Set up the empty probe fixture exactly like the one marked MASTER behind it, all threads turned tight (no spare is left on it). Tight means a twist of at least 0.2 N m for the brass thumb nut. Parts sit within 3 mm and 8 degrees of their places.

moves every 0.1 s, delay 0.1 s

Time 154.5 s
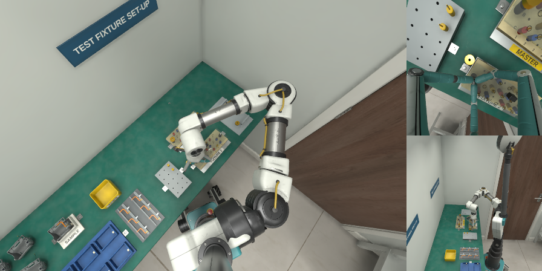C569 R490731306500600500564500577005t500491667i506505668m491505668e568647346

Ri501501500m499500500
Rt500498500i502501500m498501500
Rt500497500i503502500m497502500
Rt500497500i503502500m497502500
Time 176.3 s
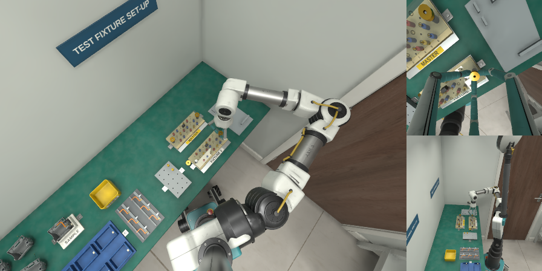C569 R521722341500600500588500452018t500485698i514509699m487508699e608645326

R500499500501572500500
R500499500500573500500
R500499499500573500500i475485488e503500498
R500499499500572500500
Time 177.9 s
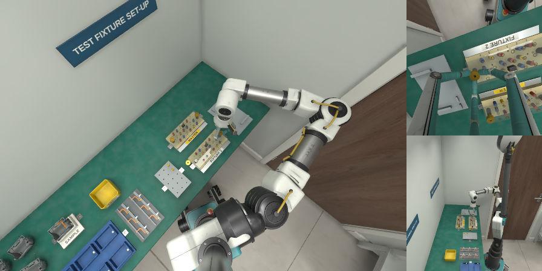C569 R520722342500600500400500500018t500485698i515508699m487508698e607644326

R499498498500495500500t500513496i479489492m518491493
R499498498500490500500t500505499i493496498m506497498
R499498498500477500500t500499500i501500500m500501500
R499498498500464500500t500499500i501500500m500501500e503499498
R499498499500449500500t500499500i502500500m500502500
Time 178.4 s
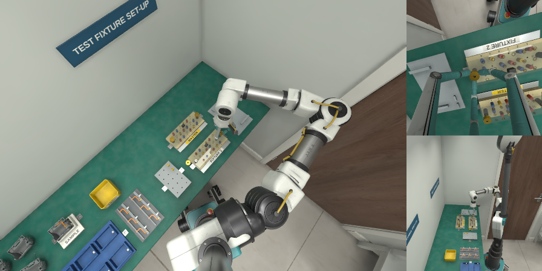C569 R520722341500600500401500484022t500483699i515509699m485508699e607644326

R499498499500438500500t500498500i502501500m500502500
R500499499500432500500t500497500i503501500m498502500
R500499499500430500500e501503499
R499499499500429500500m497501500
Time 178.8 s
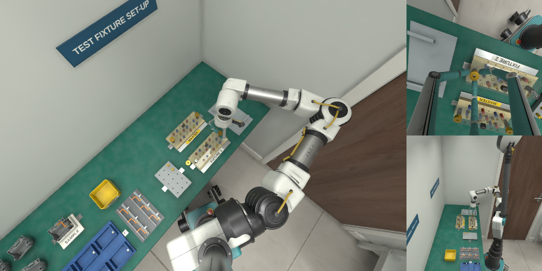C569 R521722341500600500435500424027t500480699i518510699m484511699e607644325

R499498499500429500500t500498500i501501500m498501500
R499499499500429500500m498501500e501501499
R500499499500429500500i501501500
R500499498500429500500t500499500m499500500
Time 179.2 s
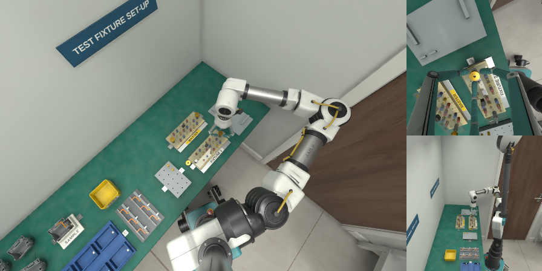C569 R520722341500600500511499401032t500478699i520511699m481512699e607644326

R499499498500428500500
R500499498500429500500e503502498
R499499499500429500500
R500498499500429500500
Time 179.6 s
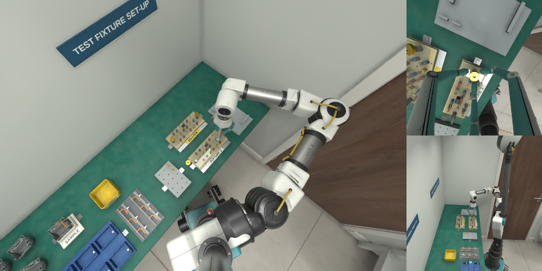C569 R521722341501600500586499450033t500477699i520512699m480512699e607645326

R499498499500428501500e502503498
R500499499500429500500
R500499498500429500500
R499499498500429500500e503502498
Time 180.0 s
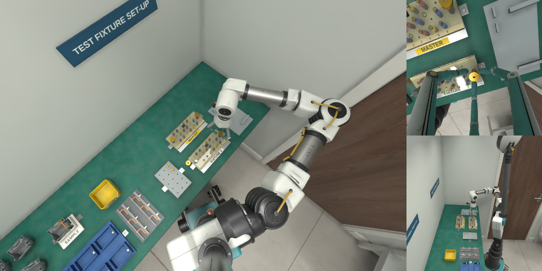C569 R521721341500600500598500520033t500477699i520512699m480512699e608645325

R499499499499429500500
R499498499499429500500
R500499499500429500500e502501498
R500499499500428500500
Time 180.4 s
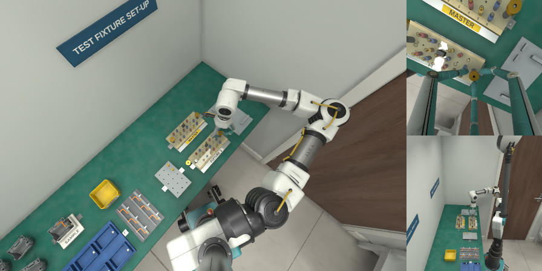C569 R521722341500600500552500585033t500477699i520512699m480512699e607646326

R500499499500428500500
R499499499500429500500
R499499499500429500500e501503499
R499499499500429500500
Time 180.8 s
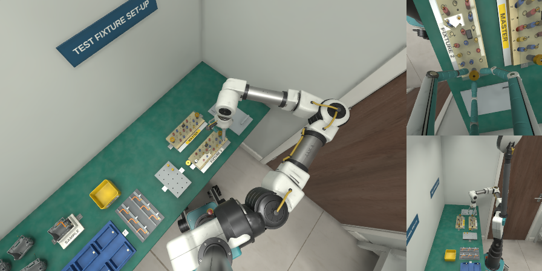C569 R521722341500600500472500596033t500477699i520512699m480512699e608647326

R499499498500432500500
R499500498500452500500
R500500499500474500500
hold
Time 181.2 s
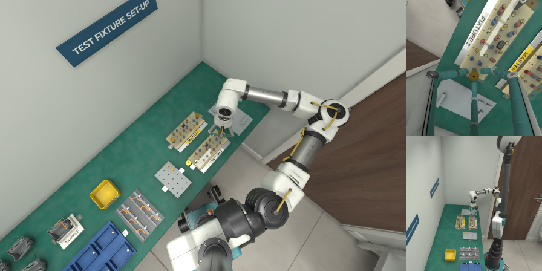C569 R521722341500600500417500556033t500477699i520512699m480512699e608647326

hold
hold
R499499498
hold
Rt500501500i498499500m501499500
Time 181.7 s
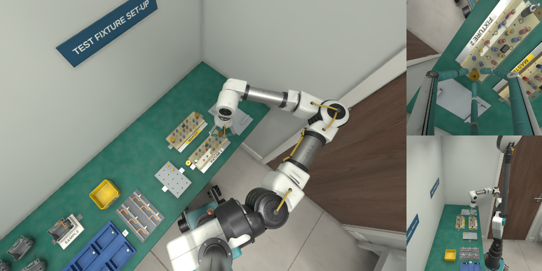C569 R521722341500600500415500552033t500477699i520512699m480512699e608647326

Rt500503500i496498500m503498500
hold
Rt500503500i496498500m503498500
Rt500503500i496498500m503498500
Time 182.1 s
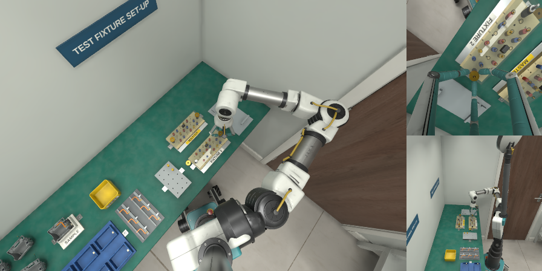C569 R521722341500600500415500553024t500481699i516509699m484509699e608647326

Rt500503500m503498500
Rt500503500i501500500
Rt500504499i493495498m507496498
Rt500515495i478487491m521488492
Rt500517493i475486489m523487489
R500499499500504500500t500515495i478488491m521488491e501497498
R499498499500522500500t500513496i480489492m519490493
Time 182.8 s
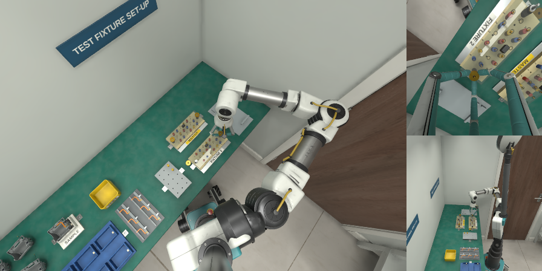C569 R521722341500600500416500555019t500484698i514508699m486507699e608647326

R499498498500544500500m518491493
R499498498500561500500i480489492m518491493
R499498498500568500500t500512496i481490492m518492493e502498498
R499498498500570500500
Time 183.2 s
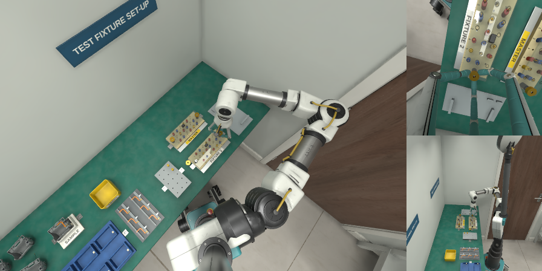C569 R520722341500600500459500591019t500484698i514508699m486508699e607647326

R499498498500571500500m517492493
R499498498500571500500t500514495i479488491m520490492
R499498498500571500500t500516495i477487490m523488491
R499498499500570499500t500518494i474485488m526487489e502499499
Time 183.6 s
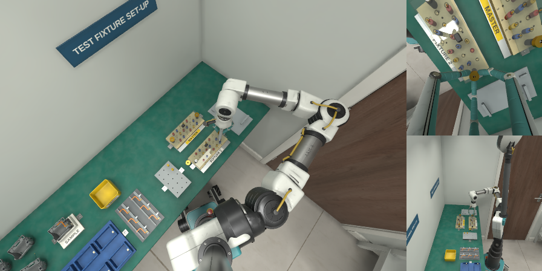C569 R520723341500600500539500592019t500484698i514508699m486508699e607647326

R499498499500570499500i473485488
R499498499500570499500t500517494i474486488m525487489
R499498499501571500500m524487489e501497498
R499498499501571500500
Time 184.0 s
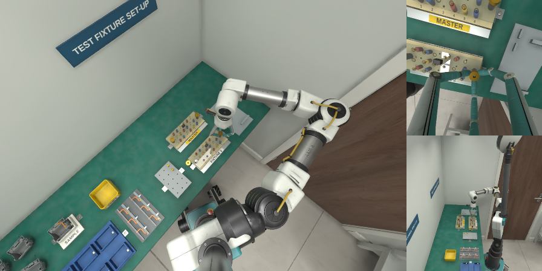C569 R521722341500600499594500535019t500484698i514508699m486508699e607646325

R499498499501571500500
R499498499500571500500
R499498499500571500500
R499498499500571500500e502499498
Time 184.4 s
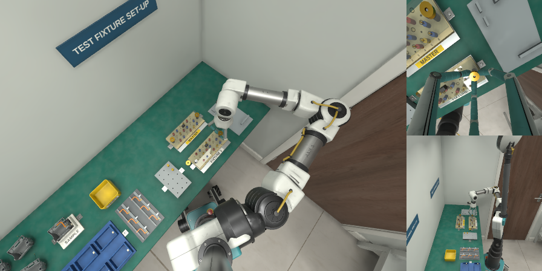C569 R520722341500600500589500455019t500484698i514508699m486508699e607646326

R499498499500570500500t500516494m525488489
R499498499501570499500
R500498499500570499500e501499499
R500498499500571499500
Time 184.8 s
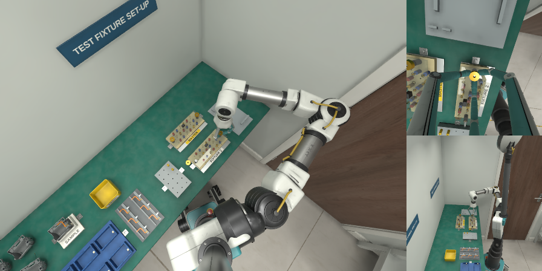C569 R520723341500600500529500404019t500484698i514508699m487508699e607645326

R500498499500571500500t500517494i473485488m526487489
R500498498501571500500e504499497
R500498498501570500500
R500498498501570500500
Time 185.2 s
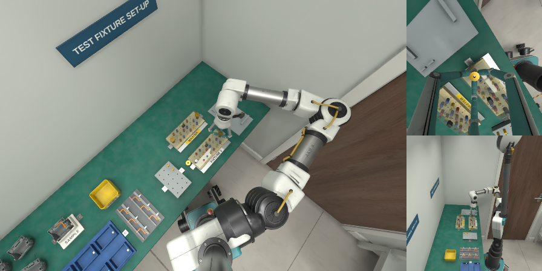C569 R520723341500600500450500414018t500484698i514508699m487508699e607644325

R500498498500570500500e502499498
R500498498500571500500
R499498498500567500500
R499498498500548500500
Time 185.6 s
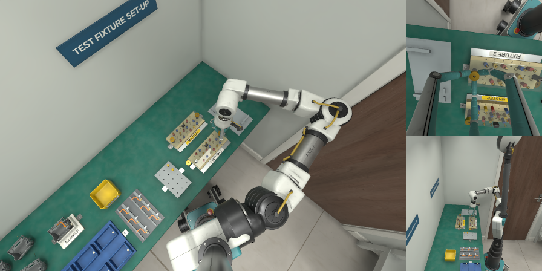C569 R521723341500600500403500477018t500484698i514508699m487508699e608644325

R499498498500526500500i473486488m525488489
hold
hold
hold
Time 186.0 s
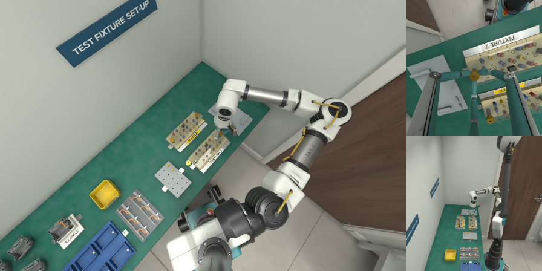C569 R520723341500600500400500500019t500484698i514508699m487508699e607644325

hold
R499497498500496500500t500508497i486493494m513494495
R499497498500490500500t500499500i500500501m500500501
R499497498500477500500i501500500m499500500
R499497498500464499500t500499500i501501500m499501500e500499500
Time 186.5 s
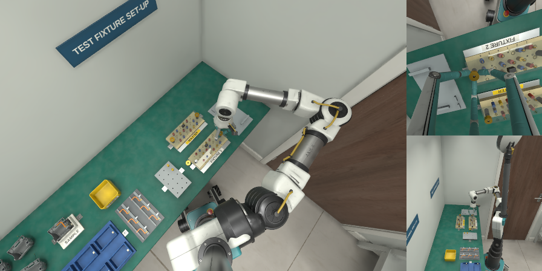C569 R520722341500600500401500490022t500482698i515509700m484508700e607644325

R500498499500449500500t500499500i502501499m500501499
R499498499500438500500t500498500i502501500m499501500
R500499499500432500500t500497500i503501500m498501500e503502498
R500499499500429500500i502501500
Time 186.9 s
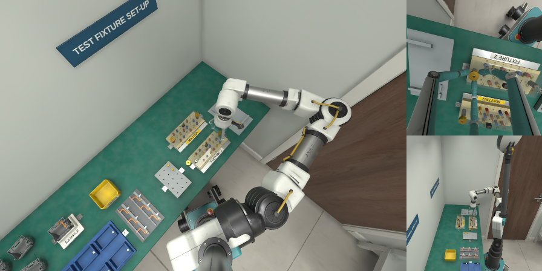C569 R520722341500600500427500431027t500480698i517510699m483510699e607644326

R499499499500429500500i503501500m498502500
R499499499500429500500t500499501i502501500m498502500e502503499
R499499499500429500500m498501500
R499499499500429500500t500499501
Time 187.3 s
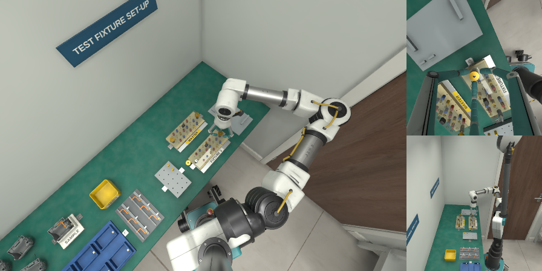C569 R520722341500600500501500400032t500478699i520511699m481512699e607645326

R500499498500428500500m499500500e503502498
R500499498500428500500
R500498498500429501500
R499498499500429501500e502502498
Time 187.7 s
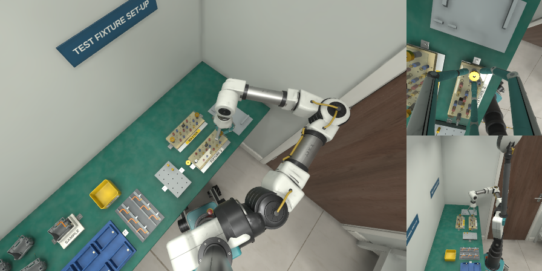C569 R520722341501600500575499433033t500477700i520511699m480512699e607645326

R499499499500429500500
R500499499500429500500
R499499499500429500500e501502499
R500498499500429500500
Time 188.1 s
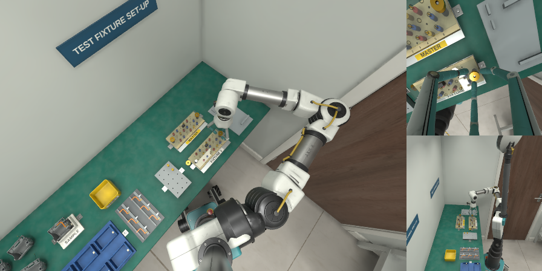C569 R520722341500600500598500520033t500477700i520511699m480512699e607646326

R500498499500428500500
R500499498500428500500e503502498
R500499499500428500500
R499499499500429500500
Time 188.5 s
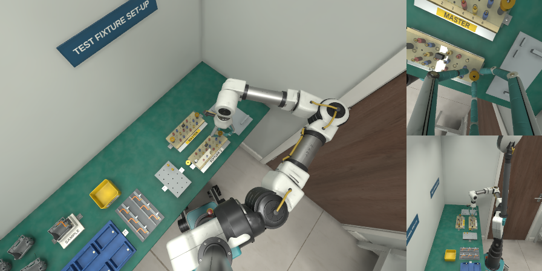C569 R521722341500600500560500580033t500477700i520511699m480512699e607646326

R499498499500429500500
R499499498499429500500e501501499
R499499499499429500500
R499499499500429500500
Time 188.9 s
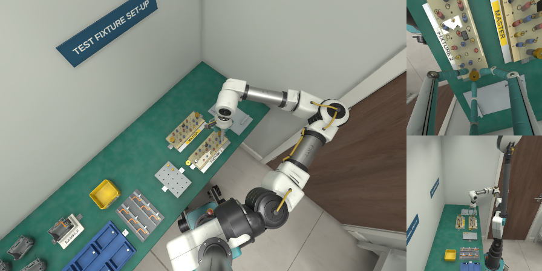C569 R520722341500600500482500598033t500477700i520511699m480512699e607647326

R499500499500429500500
R500500498500432500500e503502498
R500500498500451500500
hold
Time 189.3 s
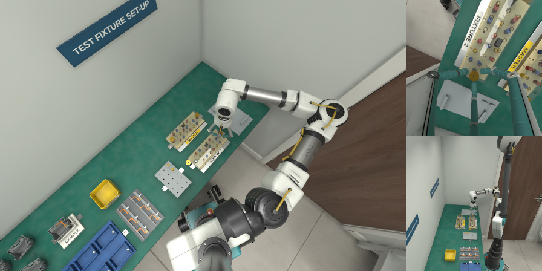C569 R520723341500600500419500559033t500477700i520511699m480512699e607647326

R499499499500491500500
hold
hold
hold
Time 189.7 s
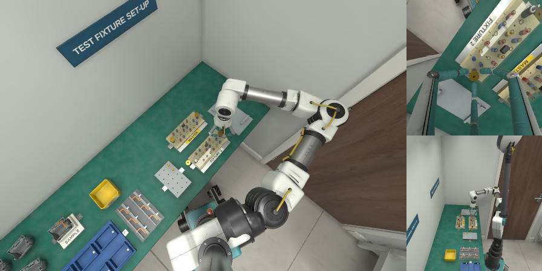C569 R520723341500600500414500552033t500477700i520511699m480512699e607647326

Rt500505500i496498500m504498500
hold
Rt500505500i496498500m504498500
Rt500504500i496498500m504498500
Rt500507498i492496498m508495498
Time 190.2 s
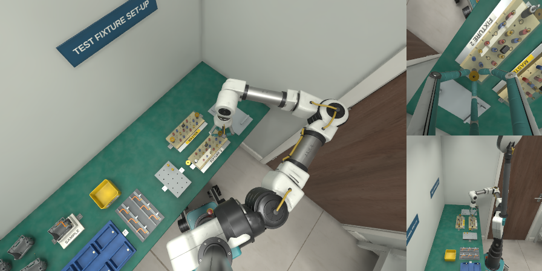C569 R520723341500600500415500552022t500483700i515509700m485509700e607647326

Rt500514495i483490493m517490493
R500499499500512500500t500519493i478487490m522487490
R500498499500534500500t500516494i481488492m519488492
R500498499500554500500t500514495i483489493m517488493
R499498499501566500500m516488493e503500498
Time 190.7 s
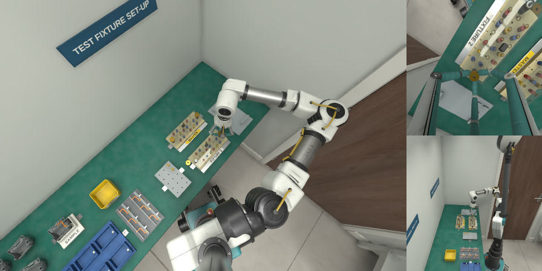C569 R520723341500600500427500569019t500484699i514508699m487509699e607647326

R499498499501569500500
R499498499501570500500m515487493e502497498
R500498499500571500500t500515495m516487493
R500498499500571500500
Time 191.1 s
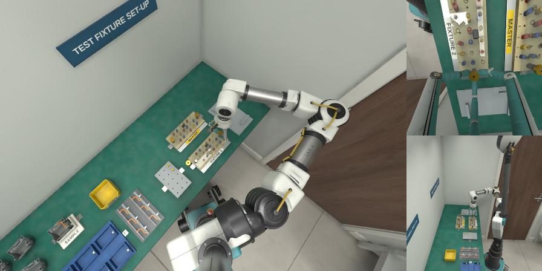C569 R520723341500600500498500600019t500484699i514508699m487509699e607646326

R499498499500571500500t500516494i482489492m517487492e503499498
R499498499500571500500
R499498499500571500500
R499498499500570500500t500517494i480488491m518486491
